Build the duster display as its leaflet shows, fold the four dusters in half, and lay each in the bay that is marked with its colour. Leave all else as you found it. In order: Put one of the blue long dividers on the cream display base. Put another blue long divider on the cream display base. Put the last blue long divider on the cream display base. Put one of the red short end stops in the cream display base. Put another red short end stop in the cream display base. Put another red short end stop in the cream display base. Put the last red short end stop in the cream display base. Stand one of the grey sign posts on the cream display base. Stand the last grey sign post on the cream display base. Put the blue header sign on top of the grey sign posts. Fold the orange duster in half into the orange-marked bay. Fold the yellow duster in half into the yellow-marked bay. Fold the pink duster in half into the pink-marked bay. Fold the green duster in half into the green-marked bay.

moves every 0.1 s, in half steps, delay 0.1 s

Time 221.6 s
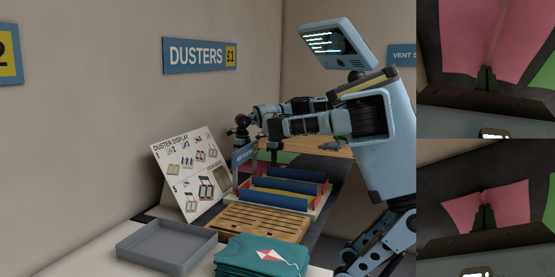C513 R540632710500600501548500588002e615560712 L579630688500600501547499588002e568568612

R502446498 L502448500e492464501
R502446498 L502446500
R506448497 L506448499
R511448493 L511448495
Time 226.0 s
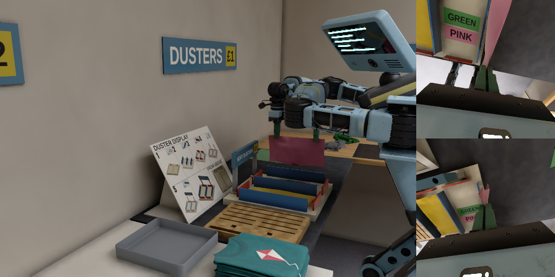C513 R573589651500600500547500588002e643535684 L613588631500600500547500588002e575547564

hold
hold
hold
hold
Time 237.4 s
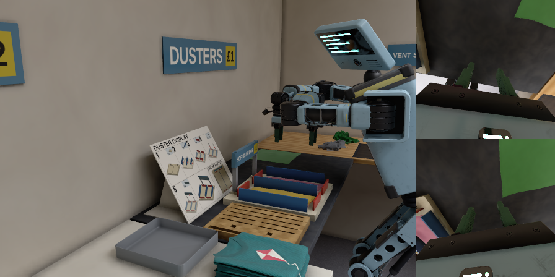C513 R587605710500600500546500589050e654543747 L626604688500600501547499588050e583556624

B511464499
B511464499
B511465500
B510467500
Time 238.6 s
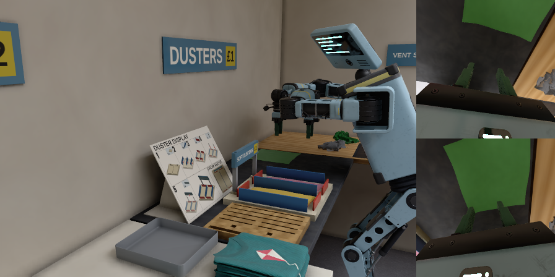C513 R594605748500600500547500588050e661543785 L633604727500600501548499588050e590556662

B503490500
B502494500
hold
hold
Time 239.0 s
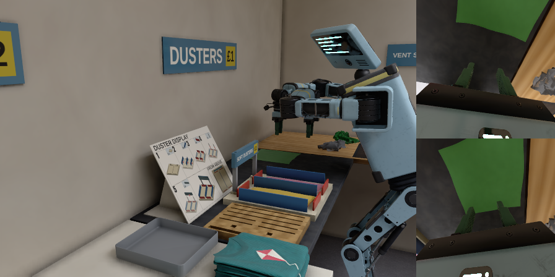C513 R595605751500600500547500588050e662543788 L634604730500600501548500588050e591556665

hold
hold
hold
R498502502 L498502502
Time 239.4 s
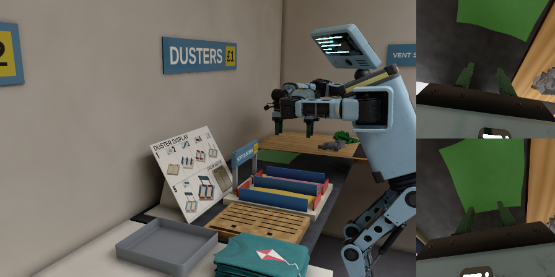C513 R595605751500600500547500588050e662543788 L634604729500600501548499588050e591556665

R495504503 L495504503
R491510507 L491510507
R486514510 L486514510
R480518513 L480518513
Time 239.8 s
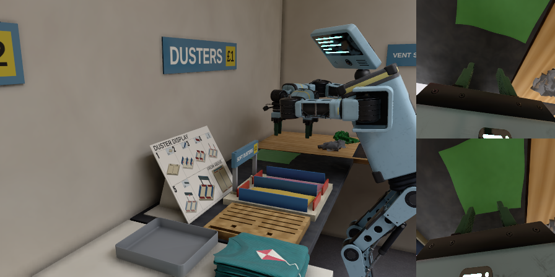C513 R593607752500600500547500588050e661545787 L632606731500600501548499588050e591557665

R475522517 L475522517
R471530522500502500500 L471528520
R466534526 L466532524
R464536527 L462536525500502500500
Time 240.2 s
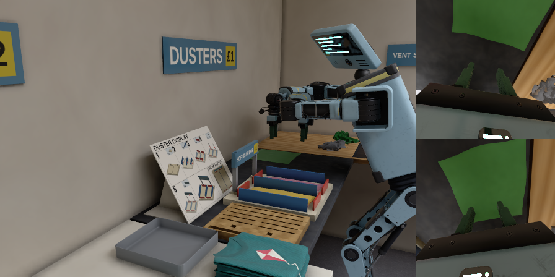C513 R587613757501600500548500588050e657548785 L626612735500600501548499588050e592560665

R462536529 L462538527
R460536529500502502500 L462538527
R460538529 L462538527
R462540527 L462538527500500500500
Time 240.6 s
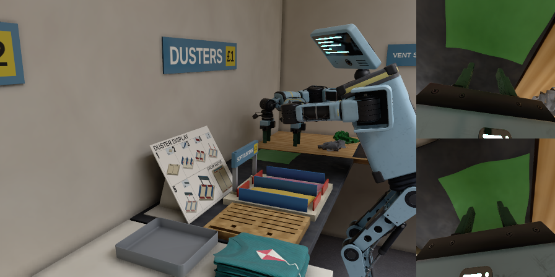C513 R578621763500600499548500588050e652554779 L617620741500600501548499587050e594564667

R464542525 L464542525
R469544522502500502500 L471544520
R475544517 L478546513e513514510
R486542510 L487544508
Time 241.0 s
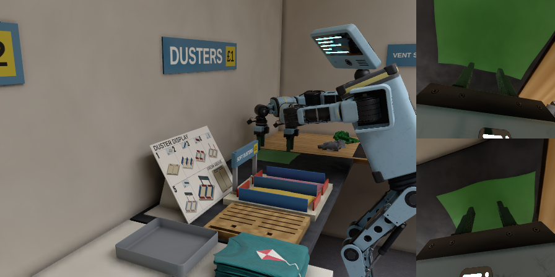C513 R572631768500600500548500587050e647560772 L611630746500600500548500588050e598568670

R493538505 L493538505
R496532501 L498532502
R498524500 L500524500
R500516500 L500516500500502500500
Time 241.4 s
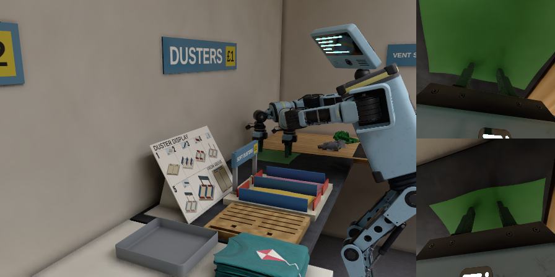C513 R571638769500600500548500588050e646565768 L610637747500600500548500588050e599571671

R500510500 L500510500
hold
R500504500
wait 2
R500504500500502500490 L500504500500500500490
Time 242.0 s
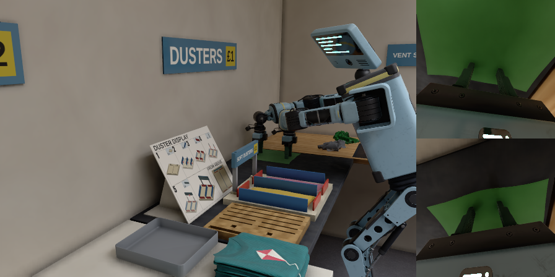C513 R571639769500600500548500587050e645565768 L610638747500600500549500587050e600572671

R500504500500502500490 L500504500500500500490
L500504500500500500494
R500504500500500500503 L500504500500500500503
R500504500500500500496 L500504500500500500495
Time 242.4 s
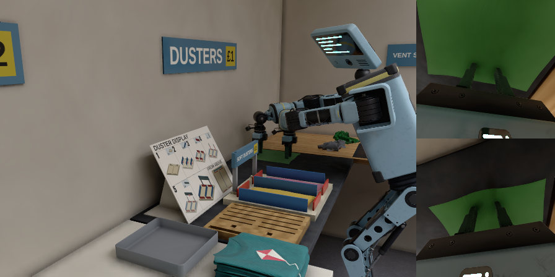C513 R571639768500600500549500587043e645565768 L610638747500600501549499587043e600572671

hold
hold
hold
R500504502498500500492 L500504500500500500492
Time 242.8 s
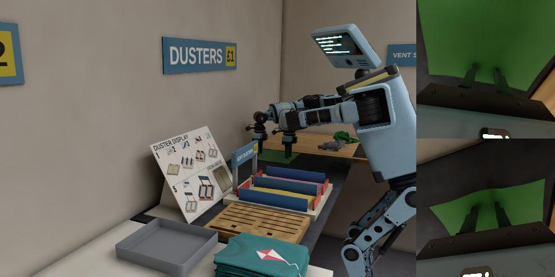C513 R571639768500600500549500587038e645565768 L610638747500600501549499587037e600572671

hold
R500504500
hold
R500504500500500500495 L500504500500500500494
hold
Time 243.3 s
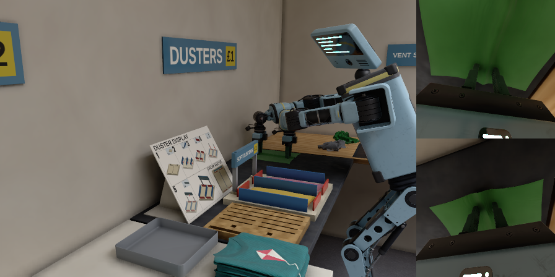C513 R571639769500600500549500587026e646565768 L610638747500600501549499587025e600572671

hold
hold
R500504500500500500492 L500504500500498500493
hold
hold
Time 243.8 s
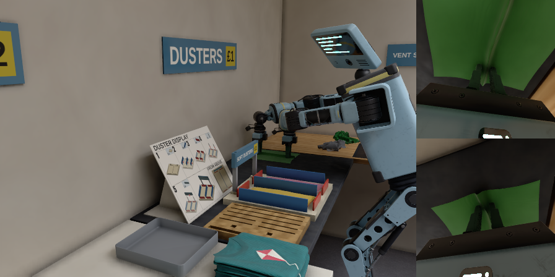C513 R571639769500600500549500587018e645565768 L610638747500600501549499587018e600572671

hold
R500504500500500500494 L500504500498500500494
hold
hold
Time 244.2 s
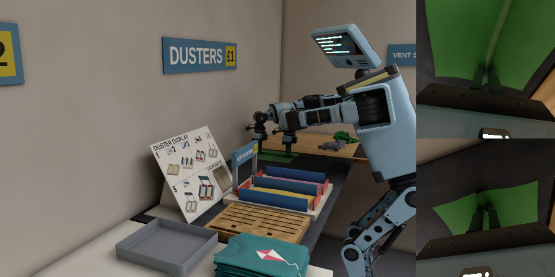C513 R571639769500600500549500587013e646565768 L610638747500600500549500587013e600571671

hold
R500504500500500500494 L498504498500500500494
R500504500500500500494 L498504498500500500494
R500504500498500500495 L500504500500500500495
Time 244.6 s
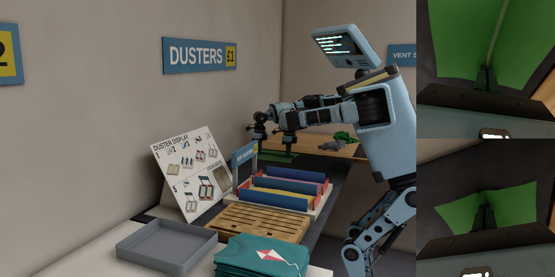C513 R571639769500600500549500587004e646565768 L610638747500600500549500587004e600572671

hold
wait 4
R500500500 L498500498
R500496500 L498494498
R500486500 L500484500
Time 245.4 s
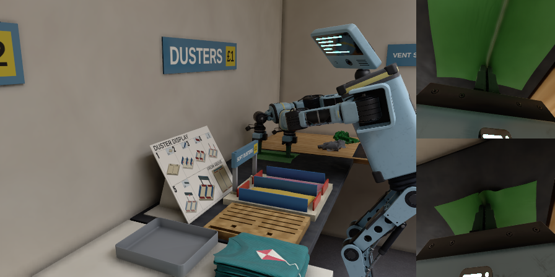C513 R571639769500600500549500587002e646565768 L610638747500600500549500587002e599571671

R502474500 L502474500
R502464500 L500466500
R500456500 L500458500
R500450498 L500450500
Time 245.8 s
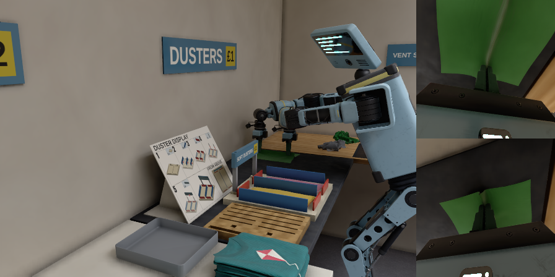C513 R571633769499600500549501587002e647561771 L610631747500600500549500587002e598568670

R500446500 L500448500e492468501
R504448499500500498500 L502446500e492466501
R505448497 L506446499e494472499
R509448493 L511448495e494476497
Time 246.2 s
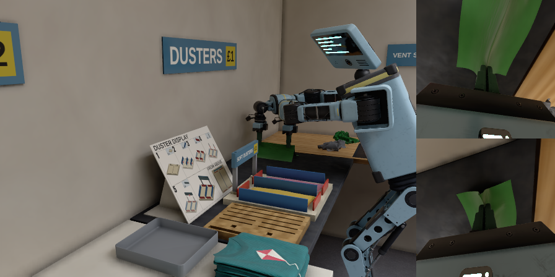C513 R571621768500600500549500587002e648555773 L610620747500600500549500587002e596561670

R516448490 L513450492e493474495
R522454487 L520454489e493476495
R525456483 L524454485e493478495
R529458482500498500500 L529458482500498498500e491480493
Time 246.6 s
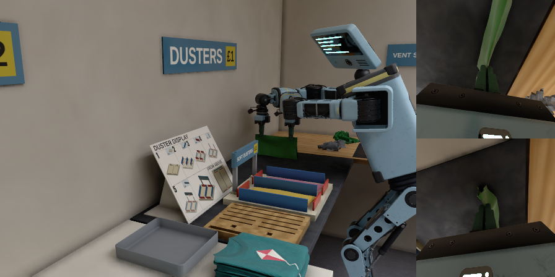C513 R575610766500600500549500587002e651548778 L614609744500600500549500587002e595556669

R533462480 L533462480
R533464478498498498500 L535464483
R533464478e520472517 L535462483498498500500
R533464478 L533464480
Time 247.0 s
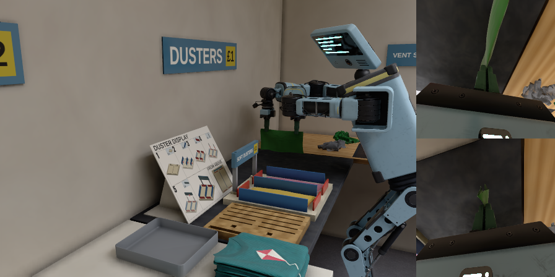C513 R582601761500600500548500588002e656543783 L621600740500600501548499588002e593552668

R534464476 L535464481
R531464480500498500500 L533464482
R529470482 L529470484500498500500
R522476485 L524476485
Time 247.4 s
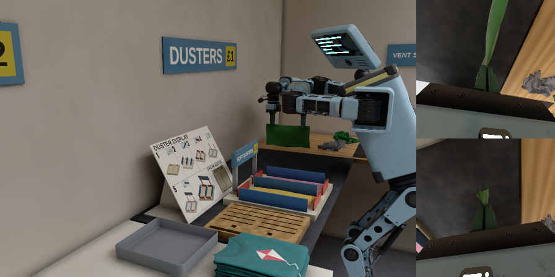C513 R589593757499600500547500588002e661538786 L628592736500600500547500588002e593549668

R518480488 L518482488
R511488491 L511488493
R507492495 L506492497
L504496499
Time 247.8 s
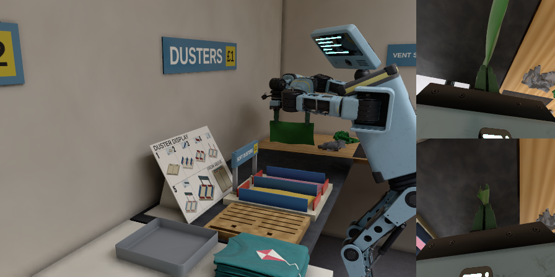C513 R592590754500600500547500588002e662537787 L632589734500600500546500589002e593547668

hold
hold
hold
hold
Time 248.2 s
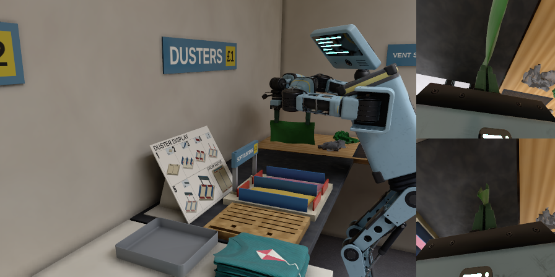C513 R592589754500600500547500588002e662537787 L632588734500600500547500589002e594547668

hold
hold
hold
hold
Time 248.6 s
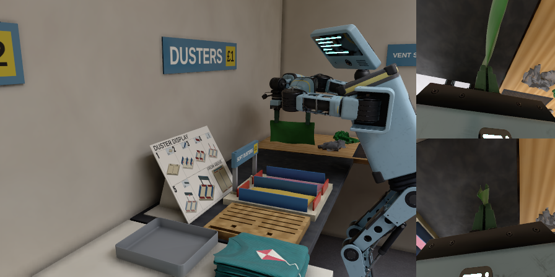C513 R592589754500600500547500588002e662537787 L632588734500600500547500589002e594547668

hold
B500501500
B499504500
B497508500
B496511500
B496514500
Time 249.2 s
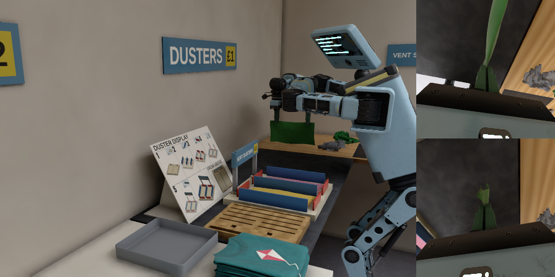C513 R592589752500600500547500588002e661537784 L632588732500600500547500589002e593547665

B495516500
B494519500
B493522500
B492525500
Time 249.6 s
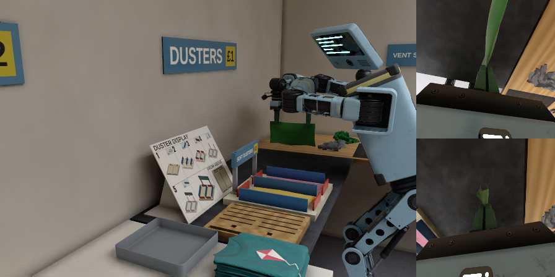C513 R590589744500600500547500588002e660537775 L630588724500600500547500589002e591547656

B491527500
B490530500
B490532500
B489533500
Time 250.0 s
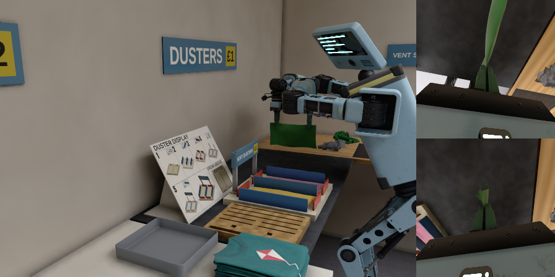C513 R588589731500600500547500588002e657537762 L628588711500600500547500589002e589547643

B489534500
B488536499
B488537499
B488538500
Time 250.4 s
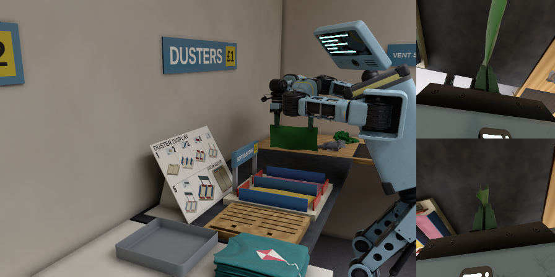C513 R586589715500600500547500588002e655537746 L625588695500600500547500588002e586547627

B488538500
B488539500
B487539500
B487538500
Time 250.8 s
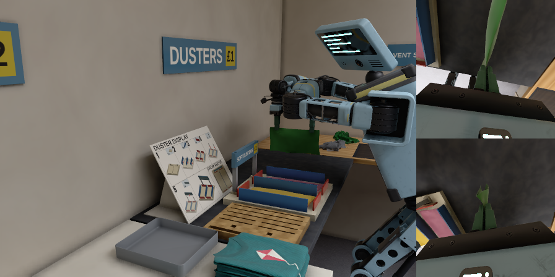C513 R582589698500600500547500588002e652537728 L622588677500600500547500588002e583547609

B488538500
B488537500
B489536500
B489534500
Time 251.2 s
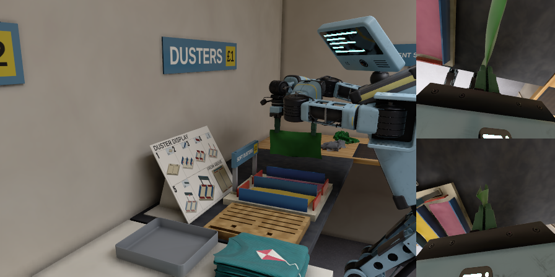C513 R579589680500600500547500588002e649537711 L619588660500600500547500588002e580547592

B489533500
B490531500
B491529499
B491527499
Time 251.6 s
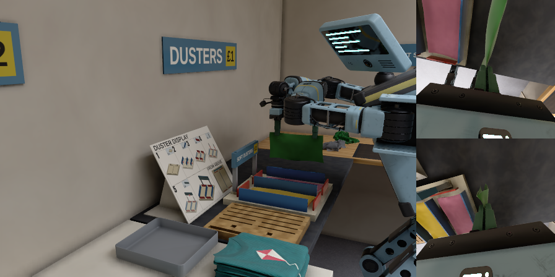C513 R577589665500600500547500588002e646537697 L616588645500600500547500588002e577547578

B492524500
B493521500
B494519500
B495516500
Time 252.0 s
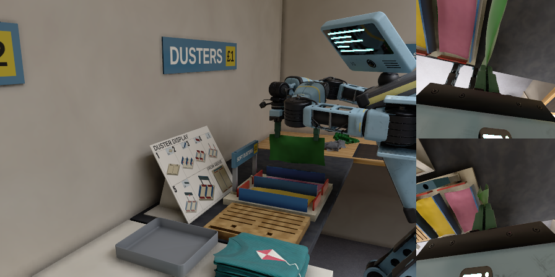C513 R575589655500600500547500588002e645537686 L615588634500600500547500588002e576547568

B496513500
B497510500
B498507500
hold
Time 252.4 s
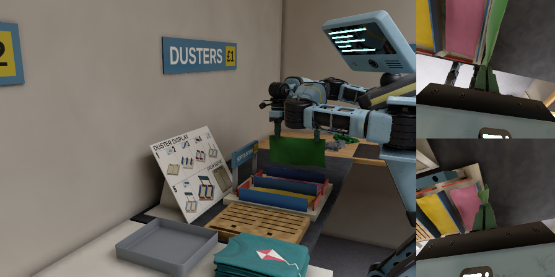C513 R574589649500600500547500588002e644537682 L613588628500600500547500588002e575547563

hold
hold
hold
hold
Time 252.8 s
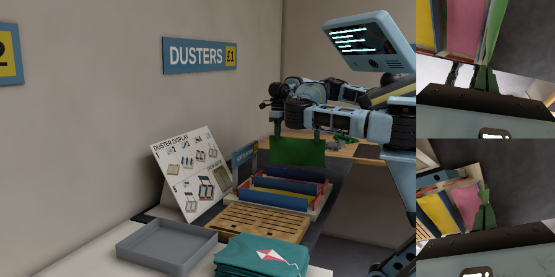C513 R574589649500600500547500588002e644537682 L613588629500600500547500588002e575547563

hold
hold
hold
hold
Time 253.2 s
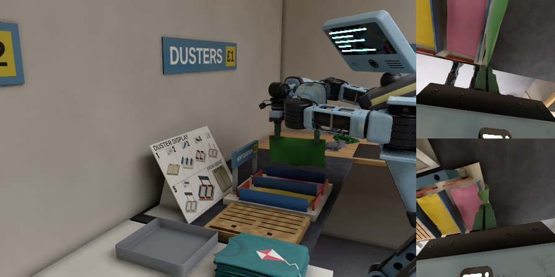C513 R574589649500600500547500588002e644537682 L613588628500600500547500588002e575547563

hold
hold
hold
hold
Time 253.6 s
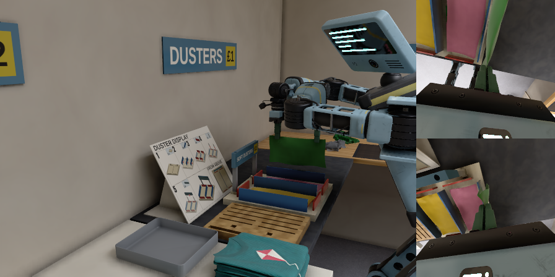C513 R574589649500600500547500588002e644537681 L613588628500600500547500588002e575547563

hold
hold
hold
hold
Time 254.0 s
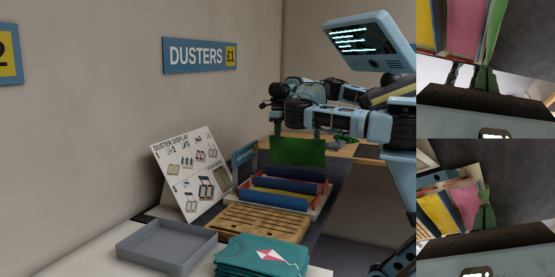C513 R574589649500600500547500588002e644537681 L613588628500600500547500588002e575547563

R500504500 L500504500
R500508498 L500510500
R502518498 L500518498
R502524498500498500500 L502524498
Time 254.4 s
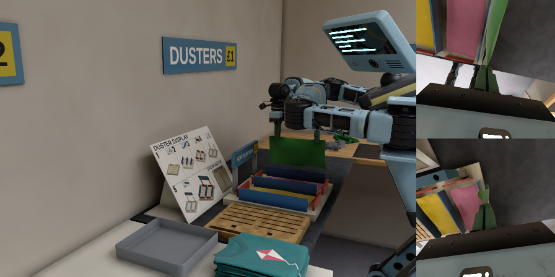C513 R574590649500600500547500588002e643537682 L613590628500600500547500588002e574549563

R502532498 L500530498
R501534496 L499534496
R497534492 L495534491
R492532485 L494530487
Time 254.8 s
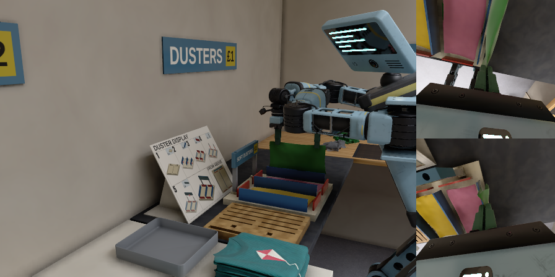C513 R574597648500600500546500589002e643541682 L613597627500600500547500588002e573553561

R489526480 L491526481
R487520476 L487522474
R486518472 L486518472
R486520472 L486518472
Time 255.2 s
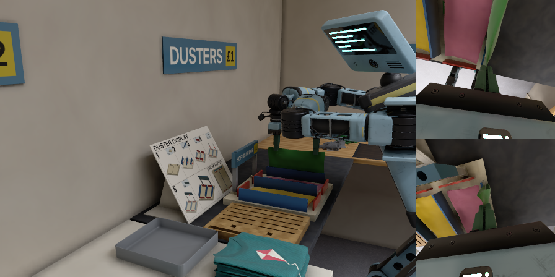C513 R572603643500600500546500589002e639544679 L611602623500600500547500588002e570556557

R485520474502500500500 L485520474502502498500
R487520476504500499500 L485520474
R487520474504500499500 L485520474504500499500
R487520476504500499500 L487520476504500499500
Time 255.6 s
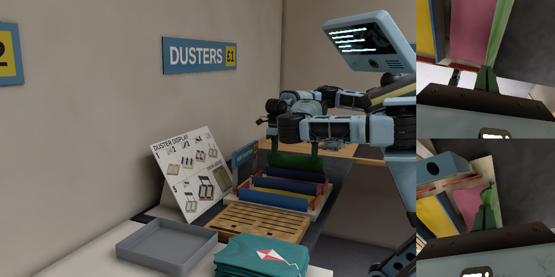C513 R568607638500600502546498589002e634546674 L608606617501600502547498588002e566560550

R487520476504500499500 L487520476505500497500e483510465
R485520474504500499500 L487520476505500497500
R485520476505500497500 L487522474505500497500
R487522476506500497500 L487524474504500499500
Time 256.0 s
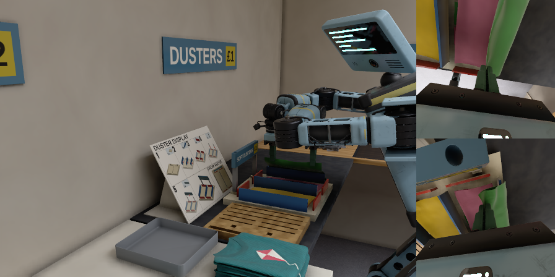C513 R565612632502600505546495588002e629548668 L605611612503600506547494588002e562563542

R489522476506500499500 L487522476504500499500
R489522478504500499500 L489522478505500497500
R487522478504500499500 L487524478505500497500
R487524478505500497500 L487524478504500499500
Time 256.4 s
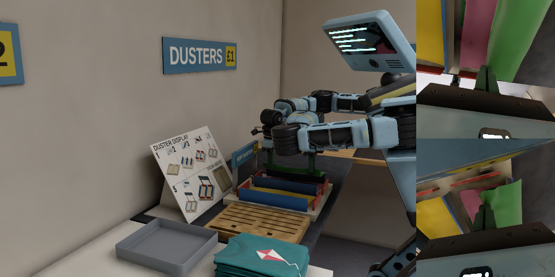C513 R563617627504600509546490588002e625550661 L602616606505599509547490588002e559566534

R489524478506500497500 L489524476506500497500
R489524478506500499500 L487524476506500497500
R487524478506500499500 L489524476505500497500
R489524478 L489524480504500499500
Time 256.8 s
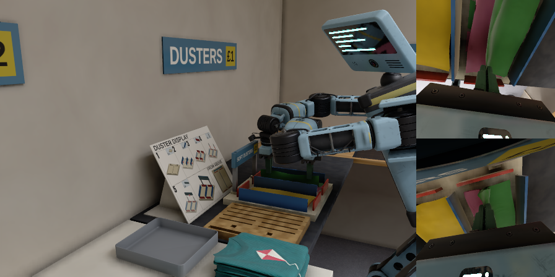C513 R560622622506599513546486588002e621553653 L600621601507599513547485587002e558570525

R491522481502500498500 L490524482504500499500
R492520485502500498500 L492520483
R493514489 L494514487
R497508494502500500500 L495508493
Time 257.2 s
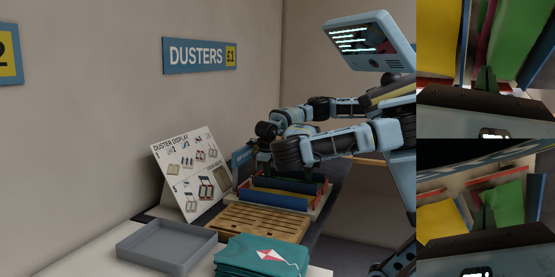C513 R558627618507599515546483587002e618556648 L598626597508598516547483587002e557573520

R498504498
L500502500
hold
L500500500
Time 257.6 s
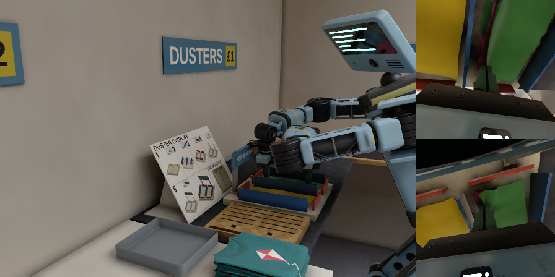C513 R558628617507598516546483587002e618556647 L597627597508598515547483587002e558573519

R500500500500500500512 L500498500500500500512
hold
L500500500
hold
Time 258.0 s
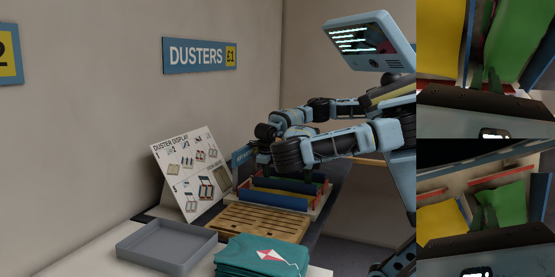C513 R558628617507598516546483587014e618556647 L597627597508598515547483587014e557573519

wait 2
R500494500 L500496500
R500488500 L500488500
R500478500 L500478500e494482501
R500468500 L500468500
